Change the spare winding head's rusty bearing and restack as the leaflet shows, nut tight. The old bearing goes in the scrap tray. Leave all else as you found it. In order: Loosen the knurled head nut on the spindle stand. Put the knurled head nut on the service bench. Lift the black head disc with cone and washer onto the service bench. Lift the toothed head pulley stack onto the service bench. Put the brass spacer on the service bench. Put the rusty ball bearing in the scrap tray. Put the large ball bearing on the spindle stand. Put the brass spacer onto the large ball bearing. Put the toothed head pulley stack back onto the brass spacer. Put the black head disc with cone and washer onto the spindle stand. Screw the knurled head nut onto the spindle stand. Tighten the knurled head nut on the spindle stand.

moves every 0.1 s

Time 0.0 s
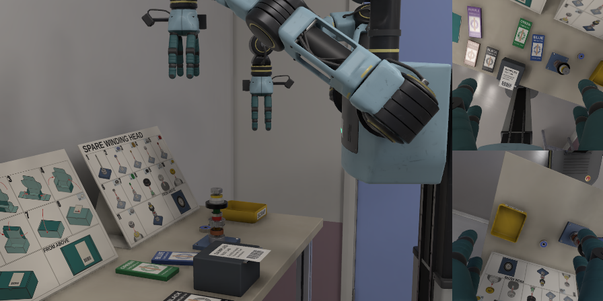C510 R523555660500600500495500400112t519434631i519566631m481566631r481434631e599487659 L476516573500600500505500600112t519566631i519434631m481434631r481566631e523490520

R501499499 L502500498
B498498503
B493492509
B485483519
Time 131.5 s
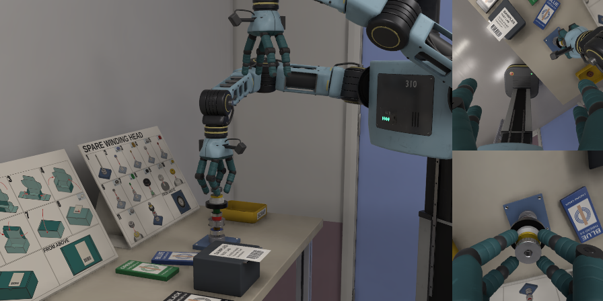C510 R492591613500600500438500422021t518482631i519519631m481519631r481481631e526521680 L521516586500600500457500590112t519566631i519434631m481434631r481566631e588490562

hold
R502499500
R502499500500501500500t500504500i500495500m500495500r500504500
R502499500500503500500
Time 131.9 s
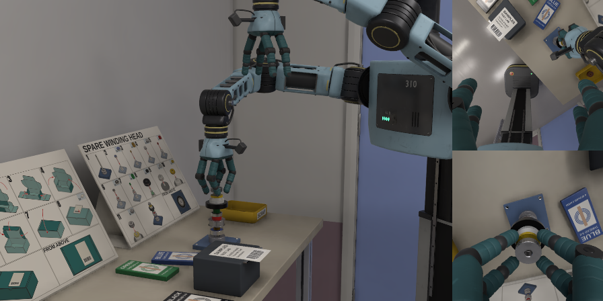C510 R492591613500600500439500421020t518482631i519518631m481518631r481482631e526521680 L521516586500600500457500590112t519566631i519434631m481434631r481566631e588490562

R502499500500508500500t500504500m500495500r500504500
R501499500500514500500t500504500i500495500m500495500r500504500
R501499500500528500500t500504500i500495500m500495500r500504500
R501499499500547500500t500504500i500500501m500495500r500504500
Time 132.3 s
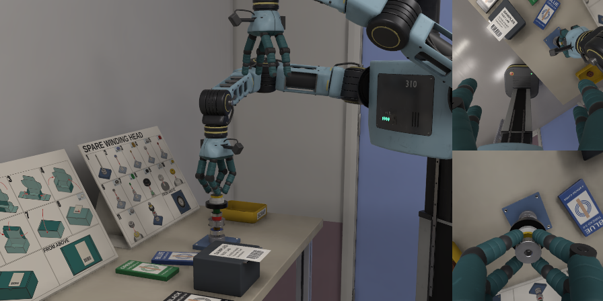C510 R492591613500600500424500435008t518488631i519513631m481511631r481487631e526521680 L521516586500600500457500590112t519566631i519434631m481434631r481566631e588490562

R502499500500563500500t500504500i500501500m500495500r500504500e500495497
R502499500500572500500t500499500m500499500r500504500
R502499500500575500500r500504501
R501499499500576500500r500504501
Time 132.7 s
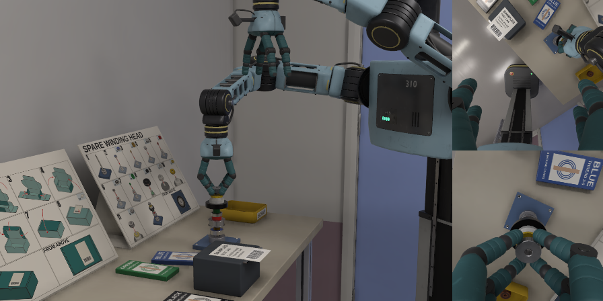C510 R492591613500600500400500507010t519487631i519514631m481510631r481491631e527520680 L521516586500600500457500590112t519566631i519434631m481434631r481566631e588490562

R501500500500577500500t500501500m500501500r500505500
R501500500500577500500t500503499i500495498m500495498r500503498
R502499499500577500500t500507497i500489496m500489495r500508495e500494496
R501499499501577500500t500511495i500484493m500483492r500512492
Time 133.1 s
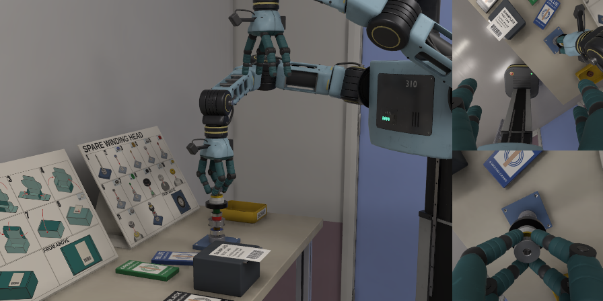C510 R492591613500600500440501580007t519488631i519511630m481508630r481495630e527519679 L521515586500600500457500590112t519566631i519434631m481434631r481566631e588490562

R501499499501577500500t500511495r500513493
R501499500501577500500
R501498500500577501500
R500498500500577501500
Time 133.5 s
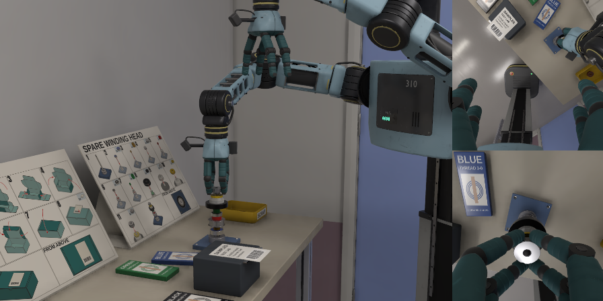C510 R492592613500600500522500598004t519489630i519510630m481507630r481495630e527518679 L521516586500600500457500590112t519566631i519434631m481434631r481566631e588490562

R500498500500577500500e500494495
R500498500500577500500
R500498501500577500500
R501498501501577500500
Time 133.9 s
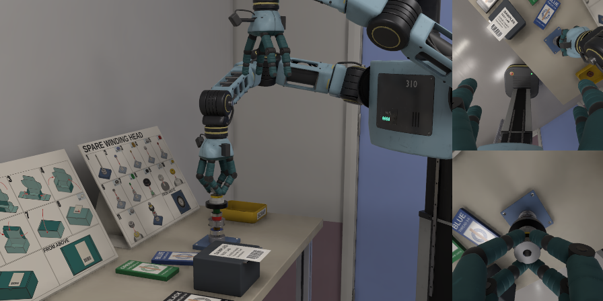C510 R492592612500600499588500547004t519490630i519510630m481507630r481495630e527516678 L521516586500600500457500590112t519566631i519434631m481434631r481566631e588490562

R501498501501577500500
R501498501500577500500e501493496
R501498501500577500500
R501498502500577500500
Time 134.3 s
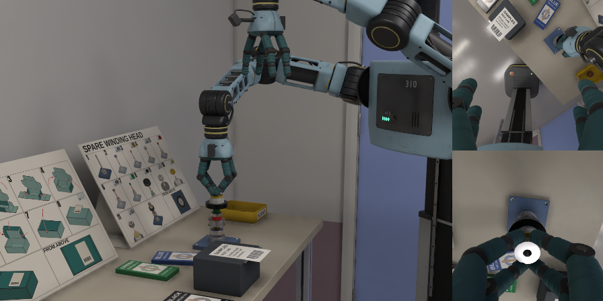C510 R492592612500600499593500464004t519490630i519510630m481507630r481495630e527514677 L521516586500600500457500590112t519566631i519434631m481434631r481566631e588490562

R502498502501577500500
R502498502501577500500
R502498501500577500500e501492494
R502498501500577500500
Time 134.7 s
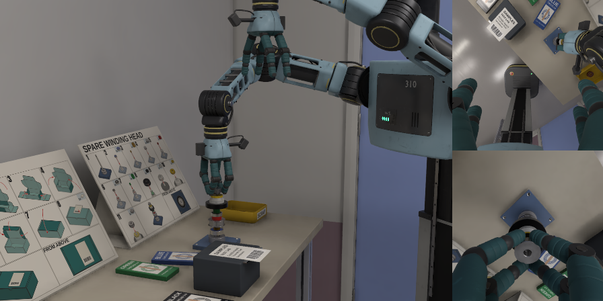C510 R492592612500600500534500406004t519490630i519510630m481507630r481495630e528512676 L521516586500600500457500590112t519566631i519434631m481434631r481566631e588490562

R503498501500564500500
R503498501500541500500
R503498501500520500500
hold
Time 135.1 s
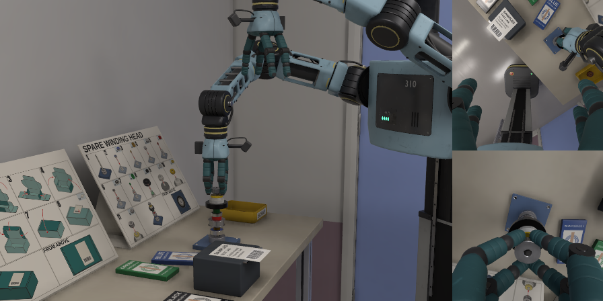C510 R492592613500600500488500401004t519490630i519510630m481507630r481495630e528510676 L521516586500600500457500590112t519566631i519434631m481434631r481566631e588490562

hold
hold
hold
R502499500500500500500
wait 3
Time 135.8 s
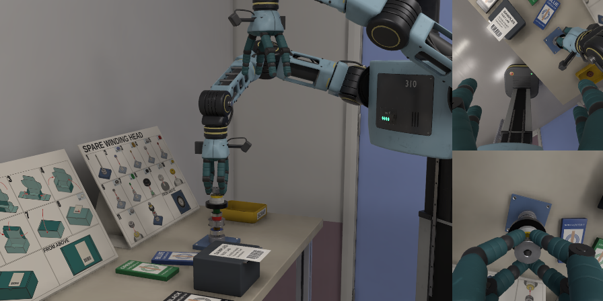C510 R492592613500600500487500401004t519490630i519510630m481507630r481495630e528510675 L521515586500600500457500590112t519566631i519434631m481434631r481566631e588490562

R502499500500500500500
Rt499508497i501487494
hold
Rm500487493r500512494
Rm500488494r500511494
R502499500500498500500t500504498i500494497m500495497r500504497
R503498500500495500500t500499500i500501500m500502500r500498500
R503498501501479500500t500498500i500502500m500504500r500496500
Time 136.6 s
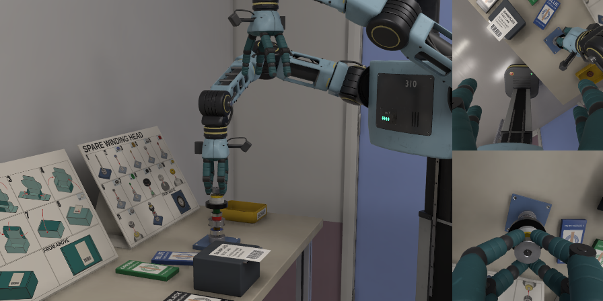C510 R492592612500600499490499400006t519489630i519512630m481508630r481494630e528510676 L521516586500600500457500590112t519566631i519434631m481434631r481566631e588490562

R503498501501457500500t500496500i500504500m500506500r500494500
R503498501501438500500t500493500i500506500m500511500r500487500
R503498500500427500500i500507500m500511501r500486501
R502499500500423500500t500496501i500505501m500507501r500488502
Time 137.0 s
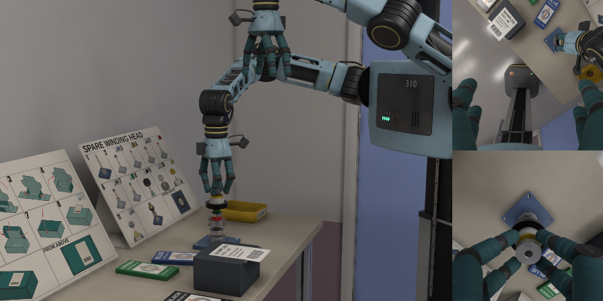C510 R492591613500600500554500416019t519482630i519518630m481518630r481482630e528512677 L521515586500600500457500590112t519566631i519434631m481434631r481566631e588490562

R501499499500422500500i500502501r500495501e498508500
R500499499500422500500r500500501
R501499499500422500500
R502499500500421500500m500499500r500502500
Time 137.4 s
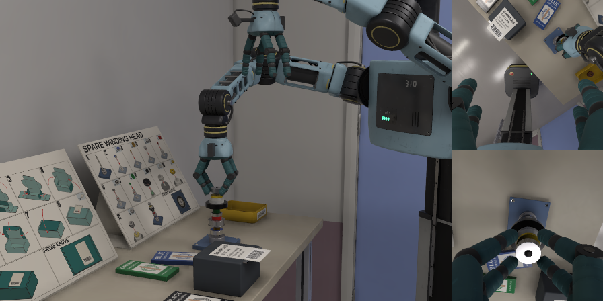C510 R492591613501600500599499487021t519482631i519519631m481520631r481480631e527515677 L521516586500600500457500590112t519566631i519434631m481434631r481566631e588490562

R502499500500421500500e499505500
R502499500499421500500
R502499500499422500500
R502500499500422500500
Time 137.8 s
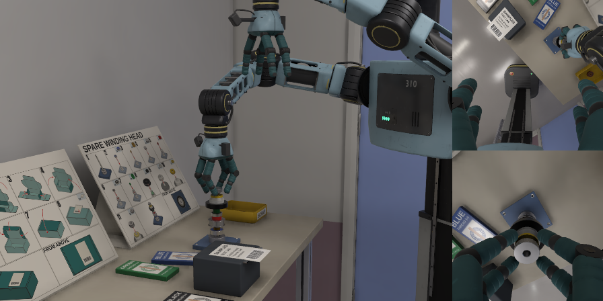C510 R492591613501600500573499568021t519482631i519519631m481519631r481481631e527516678 L521516586500600500457500590112t519566631i519434631m481434631r481566631e588490562

R501500499500422501500
R501499500500421501500e499505500
R501499500500421500500
R502499500500421500500
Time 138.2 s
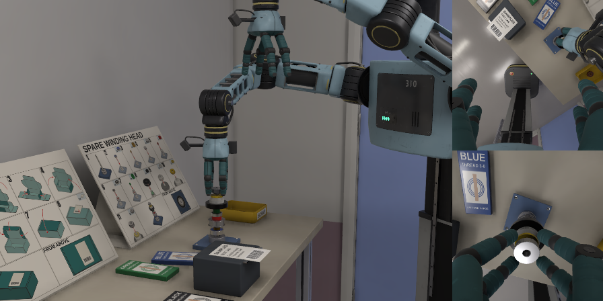C510 R492591613500600500505500600021t519482631i519519631m481519631r481481631e527518679 L521516586500600500457500590112t519566631i519434631m481434631r481566631e588490562

R502499500500422500500e500503501
R502499500499422500500
R501499499500422500500
R501499499500421500500
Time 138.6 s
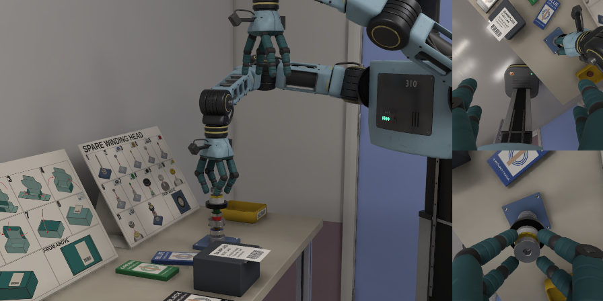C510 R492591613500600500420500560021t519482631i519519631m481519631r481481631e527519679 L521516586500600500457500590112t519566631i519434631m481434631r481566631e588490562

R501499499500421500500
R502500500500422500500e500503501
R502499500500422500500
R502500500500422500500
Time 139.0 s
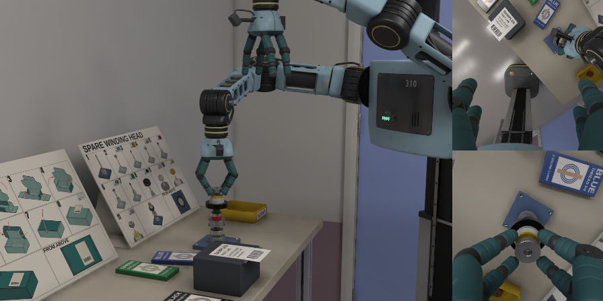C510 R492591613500600500403500476021t519482631i519519631m481519631r481481631e526521680 L521516586500600500457500590112t519566631i519434631m481434631r481566631e588490562

R501499500500422500500
R501499500500437500500
R501499500500460500500
hold
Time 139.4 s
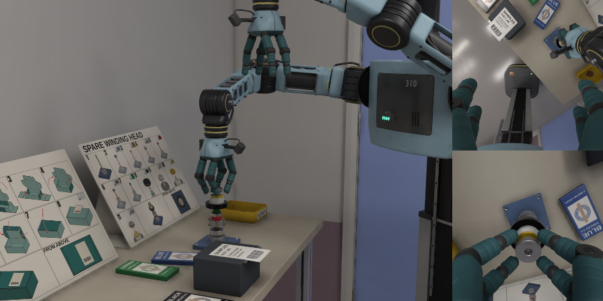C510 R492591613500600500437500422021t519482631i519519631m481519631r481481631e526522680 L521516586500600500457500590112t519566631i519434631m481434631r481566631e588490562

hold
R502499499
hold
Rt500505500i500495500m500496500r500505500
R501499500500502500500
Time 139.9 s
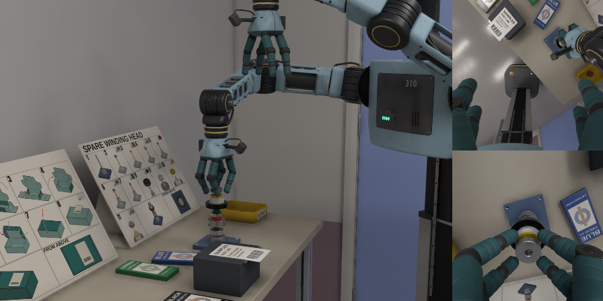C510 R492591613500600500439500420020t519482631i519518631m481518631r481482631e526522680 L521516586500600500457500590112t519566631i519434631m481434631r481566631e588490562

R501499500500505500500t500505500i500495500m500496500r500505500
R502499500500511500500t500505500i500495500m500496500r500505500e500497498
R502499500500521500500t500505500i500495500m500496500r500505500
R502499500500540500500t500505500i500499500m500496500r500505500
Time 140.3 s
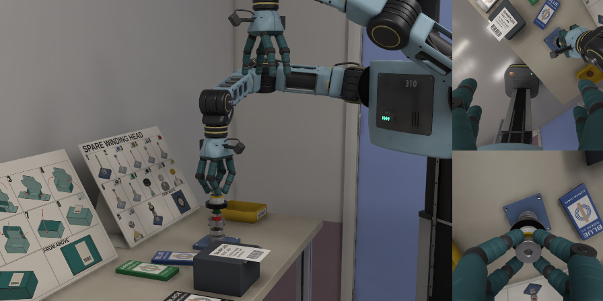C510 R492591613500600500431500428008t519489631i519513631m481513631r481488631e526521680 L521516586500600500457500590112t519566631i519434631m481434631r481566631e588490562

R501499500500557500500t500505500i500501500m500496500r500505500
R501499500500569500500t499500500m500495500r500505500
R501499500500574500500m500501500r500505500e500496497
R501500499500576500500t500505498i500495498m500496498r500503498
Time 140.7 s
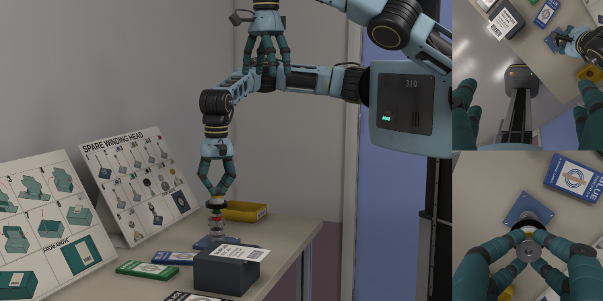C510 R492591613500600500401500488009t518489632i519514632m481511631r481493631e526521680 L521515586500600500457500590112t519566631i519434631m481434631r481566631e588490562

R501500499501577500500t500510496i500488496m500491496r500508496
R501499500501577500500t500513495i500483493m500485493r500512493
R501499500501577501500t500512495i500484493m500486493r500513493e500495496
R501498500500577501500m500487494
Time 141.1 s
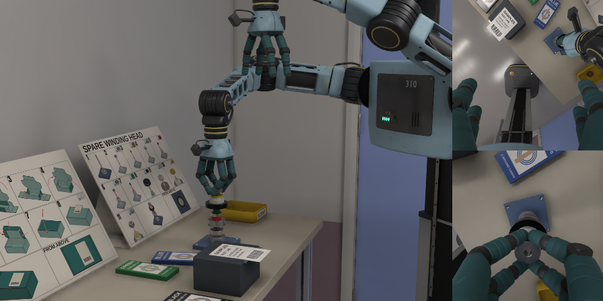C510 R492592613501600500426500567000t519494630i519508630m481506629r481496630e526520679 L521516586500600500457500590112t519566631i519434631m481434631r481566631e588490562

R501498500500577501500
R501498500500577500500i500487494
R501498500500577500500e500495496
R501498500500577500500
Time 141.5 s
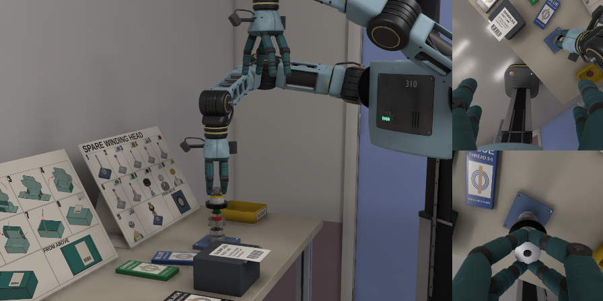C510 R492592613500600500502500600000t519494630i519507630m481505629r481496629e527518679 L521516586500600500457500590112t519566631i519434631m481434631r481566631e588490562

R501498500500577500500
R501498501500577500500
R501498501501577500500e501494497
R501498501501577500500
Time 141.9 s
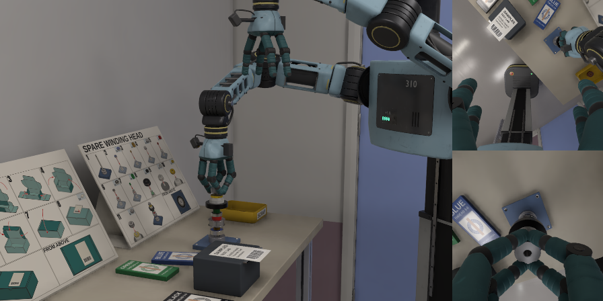C510 R492592612500600499577500564000t519495630i519507630m481506629r481496629e527517679 L521516586500600500457500590112t519566631i519434631m481434631r481566631e588490562

R501498501501577500500
R502498501500577500500
R502498501500577500500e501493496
R502498501500577500500
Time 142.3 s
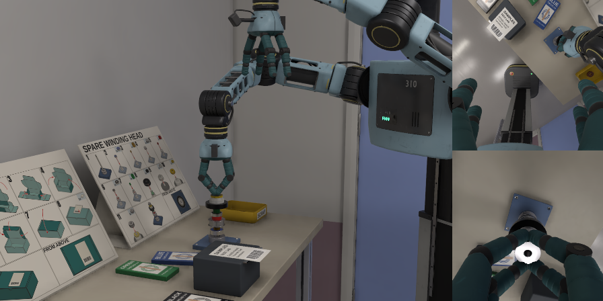C510 R492592612500600500599500483000t519495630i519507630m481506629r481496629e527515678 L521516586500600500457500590112t519566631i519434631m481434631r481566631e588490562

R502498501500577500500
R502498501500577500500
R502498501500577500500e501492494
R502498500500577500500
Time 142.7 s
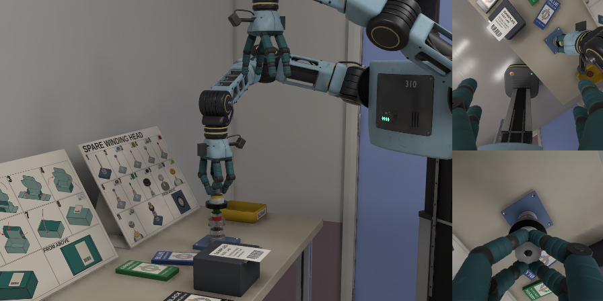C510 R492592613500600500551500414000t519495630i519508630m481506629r481496629e527513677 L521516586500600500457500590112t519566631i519434631m481434631r481566631e588490562

R502497500500571500500
R502497500500550500500
R502497500500528500500
hold
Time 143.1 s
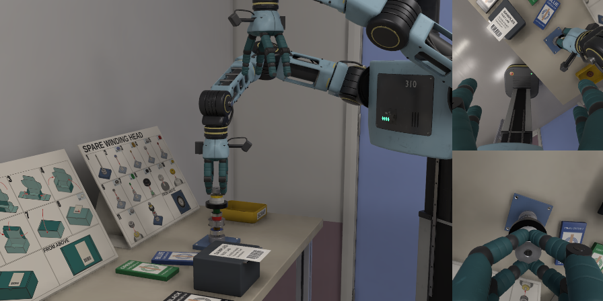C510 R492592613500600500491500400000t520495630i519508630m481506629r481496629e528510676 L521516586500600500457500590112t519566631i519434631m481434631r481566631e588490562

Rt499506497i500492496m500493496r500507496
hold
hold
Ri500491496
hold
hold
R502496500
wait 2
R502496500500497500500m500493497r500507497
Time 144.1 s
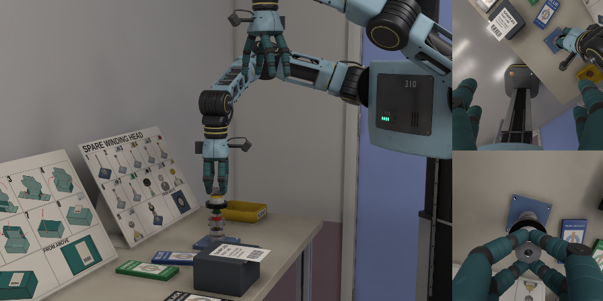C510 R492592613500600500488500401000t519495630i519508630m481507629r481496629e528510676 L521516586500600500457500590112t519566631i519434631m481434631r481566631e588490562

R502496500500491500500t499501499i500496498m500498499r500502499
R502496500500471500500t499492500i500505500m500506501r500492501
R502496499500449500500t499487501i500509501m500511502r500487502
R502497499500433500500t499487501i500510501m500512502r500486501
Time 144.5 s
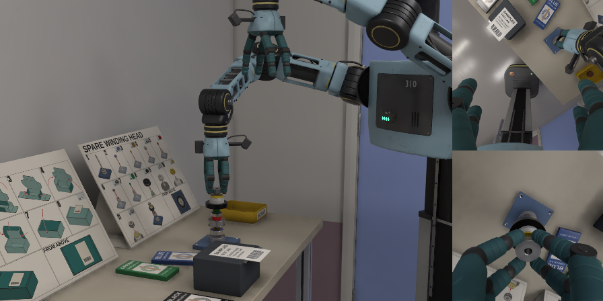C510 R492591613500600500523500403011t519486631i519514631m481513631r481488631e528511676 L521515586500600500457500590112t519566631i519434631m481434631r481566631e588490562

R502499500500425500500t500489501m500511501r500489501e498507500
R502500500500423500500t500496500i500504500m500506500r500495500
R501500500500422500500t500499500i500501500m500502500r500499500
R502500499500422500500t500502500m500499500
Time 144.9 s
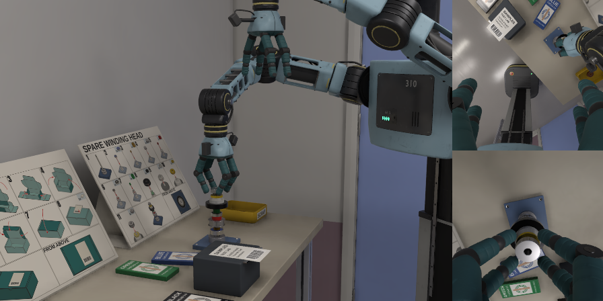C510 R492591613501600500589499454023t519480631i519519631m481520631r481481631e527513677 L521516586500600500457500590112t519566631i519434631m481434631r481566631e588490562

R502500500500422501500
R502499500500422501500
R502499500500421500500e499505500
R501499500500421500500
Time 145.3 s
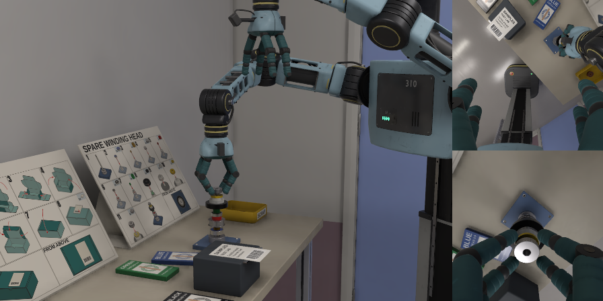C510 R492591613500600500592500539021t519481631i519519631m481519631r481481631e527516678 L521516586500600500457500590112t519566631i519434631m481434631r481566631e588490562

R501499499500421500500
R501499499500422500500
R502499500500422500500
R502499500500422500500e500503501
